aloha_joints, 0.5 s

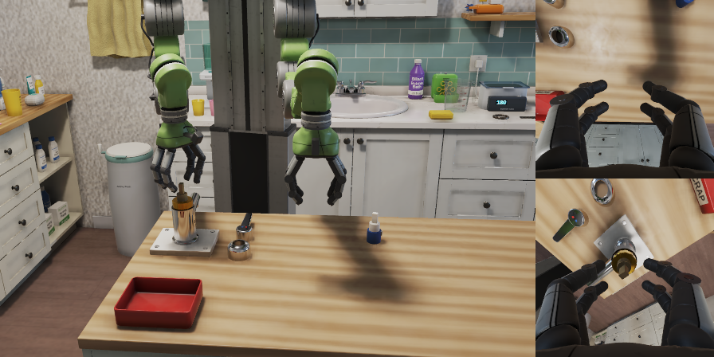R joints -28 2 64 51 109 162 161, 485 24 172, -1 1 -100, 91 -42 -1, 52, tips 18 -34 146, 18 34 146, -18 34 147, -18 -34 146. L joints 20 13 59 46 105 165 7, 547 367 198, 0 0 -100, -20 98 0, 49, tips 18 33 147, 18 -33 147, -18 -33 147, -18 33 147. Torso joints 791. Base. Camera 1562 591 633, -89 -29 -36, -30 95 -2
[0.346, 0.233, 1.026, 0.802, 1.828, 2.876, 0.116, 0.39, 0.018, 0.033, 0.147, 0.018, -0.033, 0.147, -0.018, -0.033, 0.147, -0.018, 0.033, 0.147, -0.497, 0.027, 1.125, 0.898, 1.895, 2.821, 2.816, 0.42, 0.018, -0.034, 0.146, 0.018, 0.034, 0.146, -0.018, 0.034, 0.147, -0.018, -0.034, 0.146, 0.791, 0.000, 0.000, 0.000]

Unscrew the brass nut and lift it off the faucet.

[0.346, 0.233, 1.025, 0.804, 1.828, 2.875, 0.117, 0.39, 0.018, 0.033, 0.147, 0.018, -0.033, 0.147, -0.018, -0.033, 0.147, -0.018, 0.033, 0.147, -0.497, 0.024, 1.110, 0.904, 1.930, 2.782, 2.847, 0.42, 0.018, -0.034, 0.146, 0.018, 0.034, 0.146, -0.018, 0.034, 0.147, -0.018, -0.035, 0.147, 0.792, 0.000, 0.000, 0.000]
